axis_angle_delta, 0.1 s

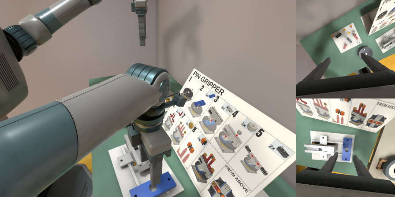R 652 -215 123, -1 0 -100, 40 -92 0, 64. L 618 329 340, 0 0 -100, 0 -100 0, 128. Base. Camera 666 -472 519, -4 84 -55, 100 2 -3

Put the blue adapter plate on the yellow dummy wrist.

right position: 0.8 -0.2 -5.0; rotation: -0.03 -0.11 0.99 2.9
base: 0.0 0.0 0.0
